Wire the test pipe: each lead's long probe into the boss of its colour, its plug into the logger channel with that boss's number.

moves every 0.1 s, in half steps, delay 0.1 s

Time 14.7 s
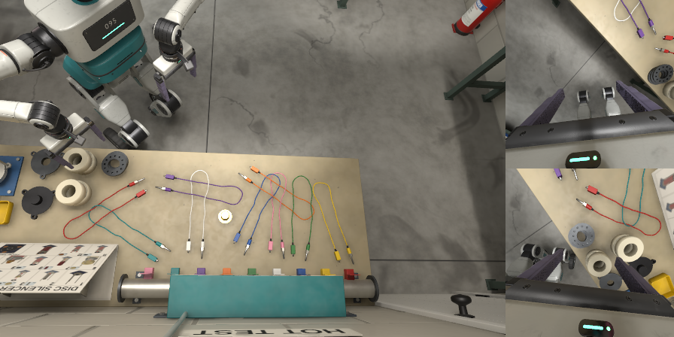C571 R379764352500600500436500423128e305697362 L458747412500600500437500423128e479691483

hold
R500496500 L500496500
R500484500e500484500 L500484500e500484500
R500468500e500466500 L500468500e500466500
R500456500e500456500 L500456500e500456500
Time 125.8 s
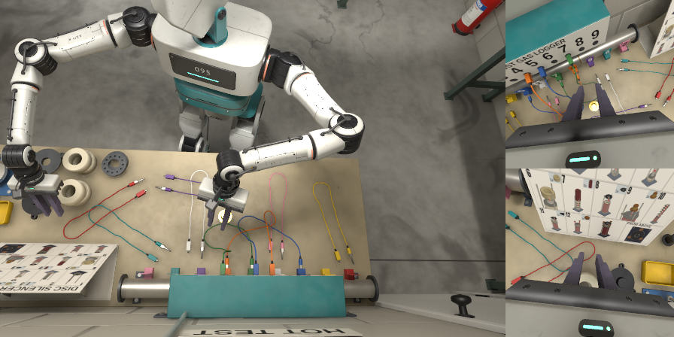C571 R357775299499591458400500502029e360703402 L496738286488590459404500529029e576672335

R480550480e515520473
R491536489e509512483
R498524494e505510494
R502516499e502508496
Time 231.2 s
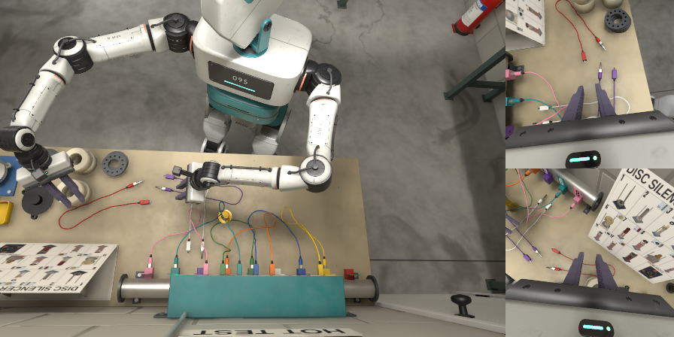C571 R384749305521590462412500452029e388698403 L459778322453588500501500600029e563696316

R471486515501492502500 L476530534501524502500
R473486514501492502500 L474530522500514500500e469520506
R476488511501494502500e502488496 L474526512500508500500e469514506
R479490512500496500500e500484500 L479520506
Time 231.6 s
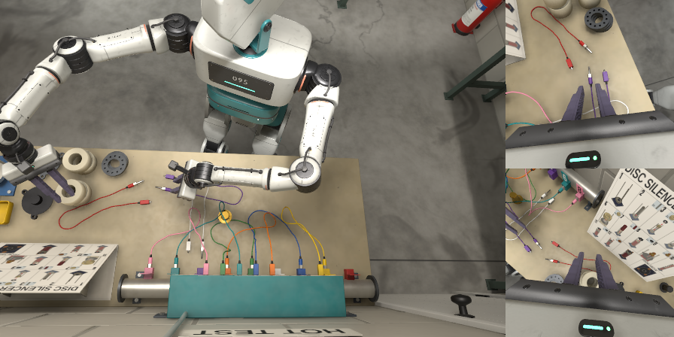C571 R377745309523590464415500447029e389697402 L453785329453588509518500598029e556703317

R482490509500496500500e502490499 L487514503
R485494509501496502500 L493510501
R488494507501496502500
R490494503 L498500501
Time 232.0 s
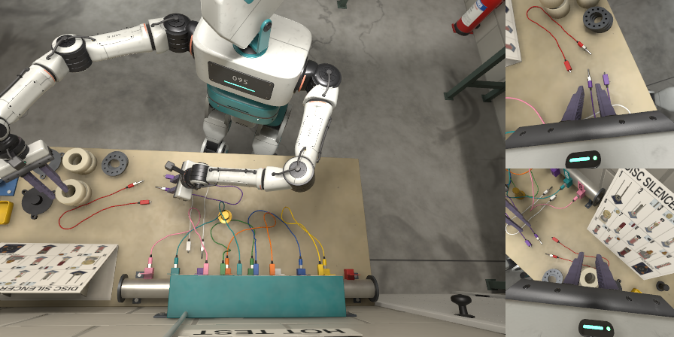C571 R374743311524590465417500444029e389695401 L451788329453588509518500598029e553704318

R492498503500498500500 L498500501
R497500502
hold
hold
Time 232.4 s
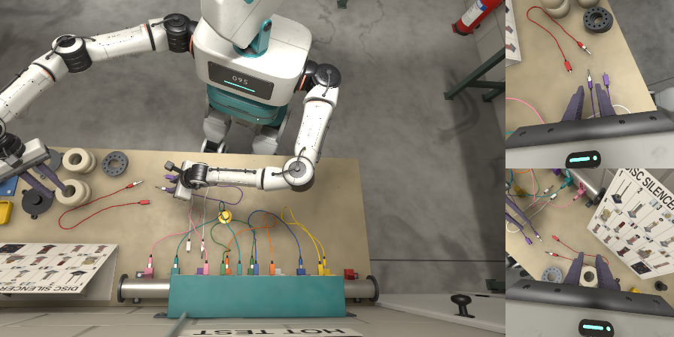C571 R373743311524590465418500443029e389695401 L450788329453588509518500598029e553704318

hold
hold
hold
R500500497
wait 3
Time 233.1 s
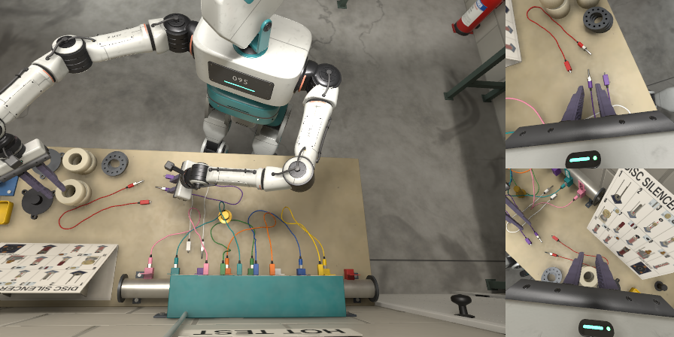C571 R373743311524590465418500443029e389695401 L450788329453588509518500598029e553704318

L490520503
L480542503
R500502500 L475558504
L478560504
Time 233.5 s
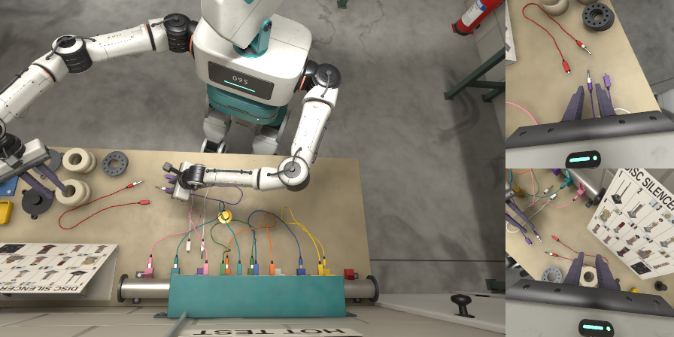C571 R373743311524591465418500443029e389695401 L448794329453588509518500598029e551708319

L485550504
L493536501
L497518500
hold
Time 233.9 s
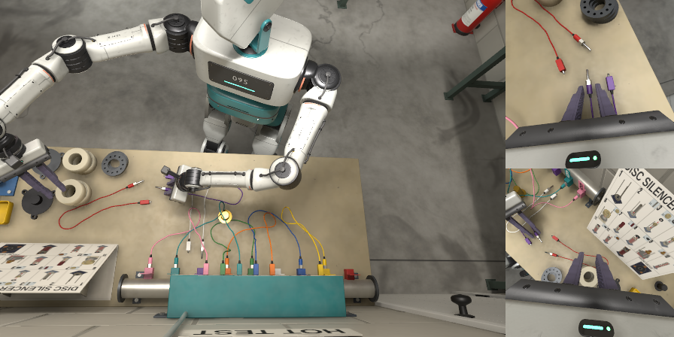C571 R373743311524590465418500443029e389695401 L445804330453588509518500598029e546715322

L500502500500500500471
hold
hold
hold
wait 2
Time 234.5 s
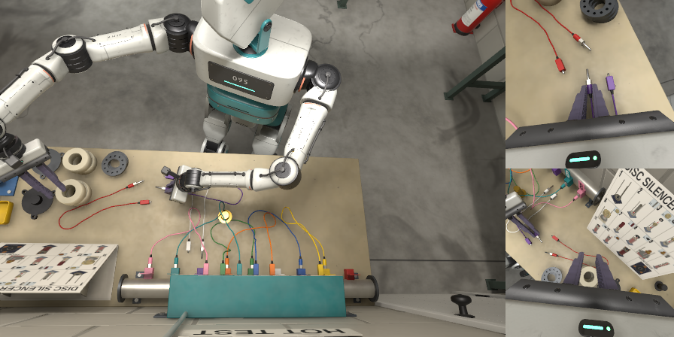C571 R373743311524590465418500443029e389695401 L445804330453588509518500598012e546716322

hold
hold
L499476498500500500506e499476496
L499448498
L497420500500498500500
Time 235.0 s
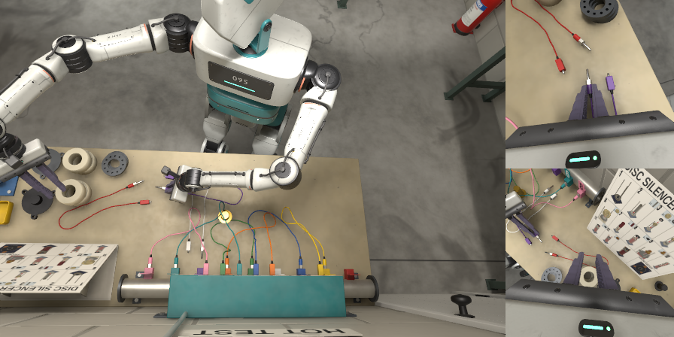C571 R373743311524590465418500443029e389695401 L445800330452588509518500598012e546711321

L496402501500494500500
L495394496498490501500
L492394496500486503500e508430497
L490394497501482504500e506428501
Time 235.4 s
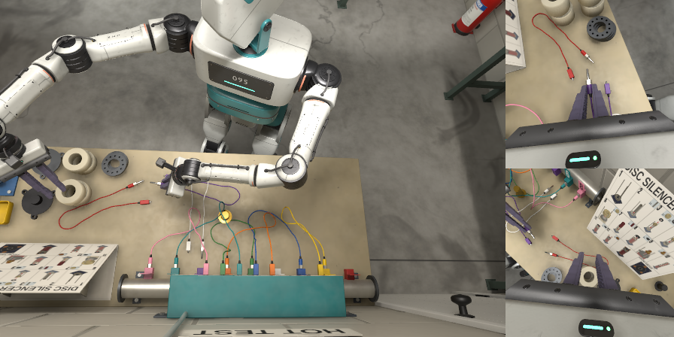C571 R373743311524590465418500443029e389695401 L444779330451587505512501599012e549698319

L489394496501480504500e505436504
L494394495501480504500e509438505
L499396496501480504500e513438507
L505396494501480504500e517438509
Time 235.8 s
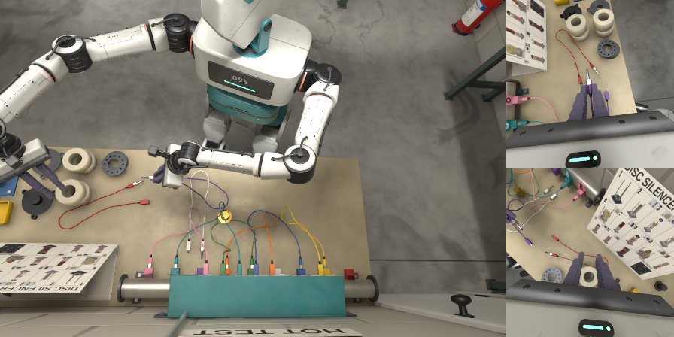C571 R373743311524590465418500443029e389695401 L442758329449586499499501600012e550687320

L512394493500482503500
L519396492500482503500
L524398492500482503500
L525398493500484503500e526444518
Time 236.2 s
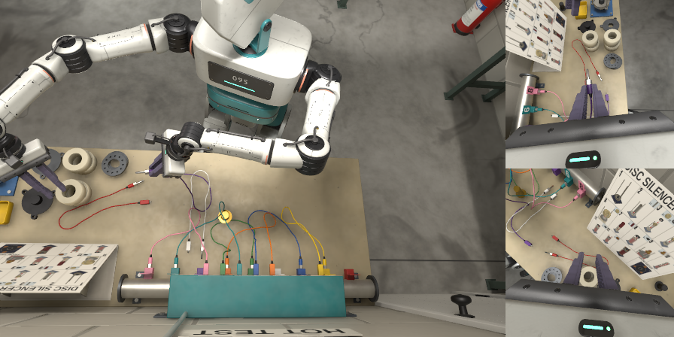C571 R373743311524590465418500443029e389695401 L445732327447584490482501598012e556671323

L525398493500484503500e524442522
L525398493500482503500
L527398492500482503500
L527400492498482501500
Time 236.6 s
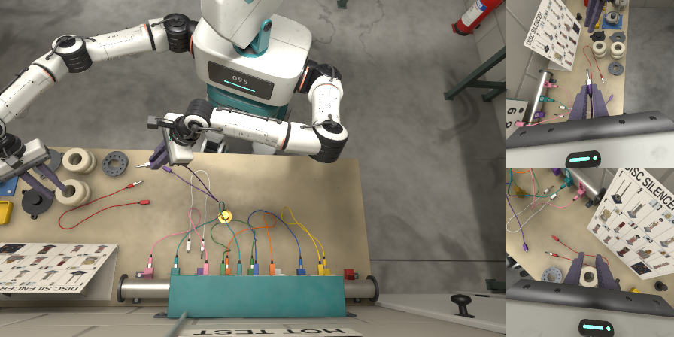C571 R373743311524590465418500443029e389695401 L450712326446583484471500596012e561662326

L525404493498484501500e512454529
L521416494500486503500e511460527
L518430494500488503500e507470522
L514448495498492501500
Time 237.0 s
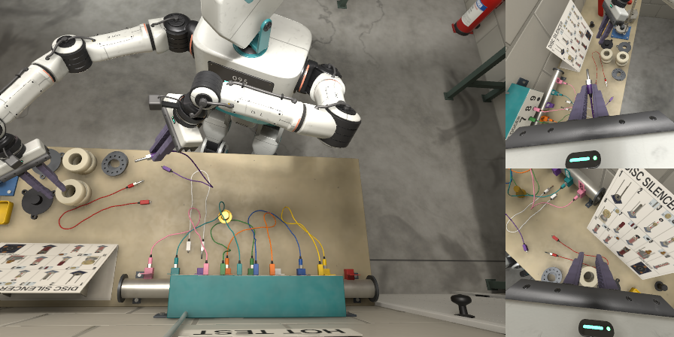C571 R373743311524590465418500443029e389695401 L456689324447582476458500591012e564651333

L508464497500494500500
L503482498500496500500
hold
hold
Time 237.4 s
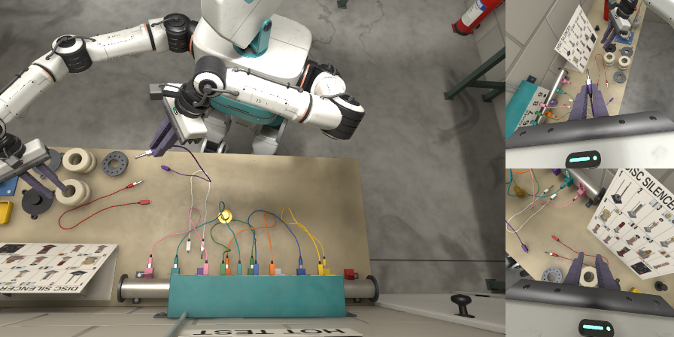C571 R373743311524590465418500443029e389695401 L458683323448582474455500589012e564649335

hold
hold
hold
hold
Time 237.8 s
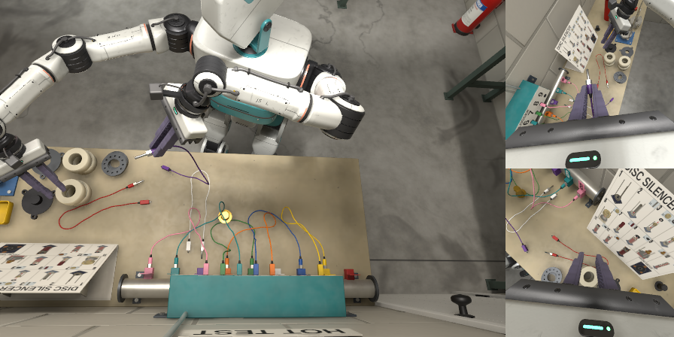C571 R373743311524590465418500443029e389695401 L458683323448581474455500589012e564649335

hold
hold
hold
L503500500
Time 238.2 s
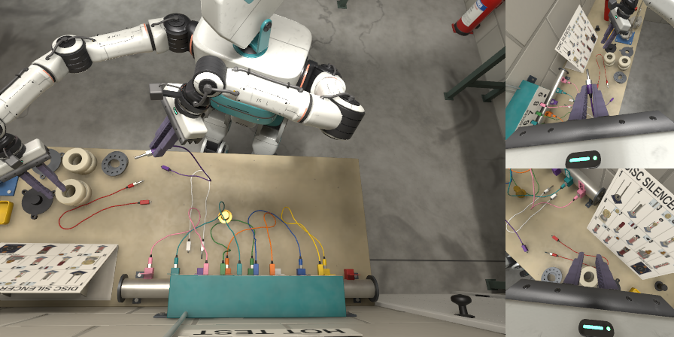C571 R373743311524590465418500443029e389695401 L458683323448581474455500589012e564649334

L521498501500496500500
L544492501500490500500
L571488503500486500500
L589486504502482499500e571484513
